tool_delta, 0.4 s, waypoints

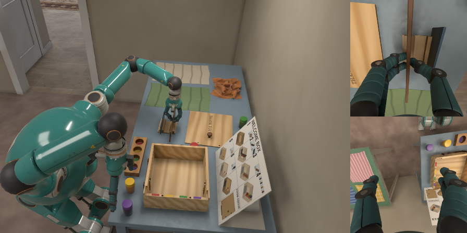R -137 702 526, 0 100 0, 14 0 99, 126, tips 0 -75 146, 12 74 147, -12 74 147. L 27 1016 1222, 0 100 0, -99 0 13, 0, tips 0 9 144, 12 -9 146, -12 -9 146. Base. Camera 1090, 2 63 77, 100 -4 0

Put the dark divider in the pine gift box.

R500500500 L501500473500500500499t500470480i500524487m500524487 B500500500
